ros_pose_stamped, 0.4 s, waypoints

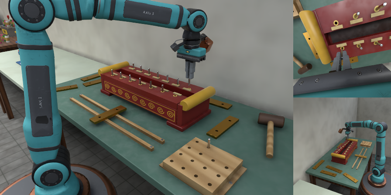R 629 -219 936, -1 0 -100, -6 100 0, 7. Camera -94 -809 1280, 57 70 -43, 76 -65 -3
pose: {position: {x: 0.6293, y: -0.2193, z: 0.9356}, orientation: {x: 0.031, y: -1.000, z: -0.001, w: 0.003}}
gripper: {position: 0.0066}

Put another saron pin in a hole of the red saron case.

pose: {position: {x: 0.6301, y: -0.2185, z: 0.9285}, orientation: {x: 0.032, y: -0.999, z: -0.001, w: 0.000}}
gripper: {position: 0.0000}
